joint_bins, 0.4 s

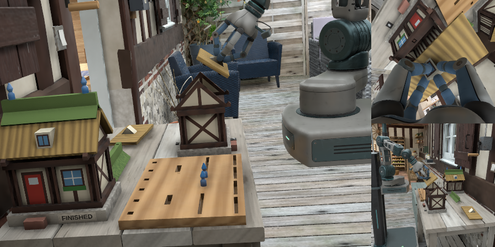R joints 122 -72 -14 132 -35 28 -25, 322 -290 305, 65 0 -76, 76 1 65, 12, tips 0 -18 155, 24 0 158, 0 14 153, -25 0 158. Torso joints 585. Base. Camera 315 1115 460, 10 -96 -25, -99 -8 -10

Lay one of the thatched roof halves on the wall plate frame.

127 133 147 154 136 92 99 0 128 127 128 127 128 127 128 128 128 129 128 127 128 128 128 128
